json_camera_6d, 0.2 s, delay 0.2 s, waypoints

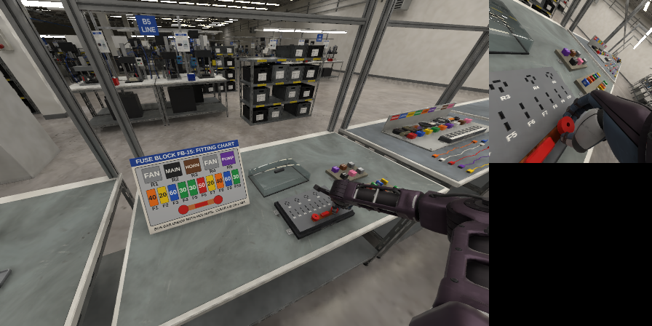R 373 190 671, 0 81 58, 77 -38 52, 18, tips 9 24 104, 21 55 105, 6 54 105, -9 35 47, -18 35 43. Base. Head -14 35. Camera 598, 0 -81 -58
{"arm": {"position": [0.373, 0.190, 0.671], "rotation": [-0.639, -0.447, 0.626, 0.769, -0.377, 0.517], "gripper": 0.018, "thumb": [0.009, 0.024, 0.104], "index": [0.021, 0.055, 0.105], "middle": [0.006, 0.054, 0.105], "ring": [-0.009, 0.035, 0.047], "little": [-0.018, 0.035, 0.043]}, "base": [0.000, 0.000, 0.000], "head": [-0.251, 0.619]}

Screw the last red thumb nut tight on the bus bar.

{"arm": {"position": [0.373, 0.190, 0.671], "rotation": [-0.470, -0.514, 0.718, 0.883, -0.277, 0.380], "gripper": 0.003, "thumb": [0.024, 0.053, 0.090], "index": [0.018, 0.041, 0.100], "middle": [0.004, 0.039, 0.098], "ring": [-0.009, 0.036, 0.046], "little": [-0.018, 0.034, 0.043]}, "base": [0.000, 0.000, 0.000], "head": [-0.253, 0.619]}
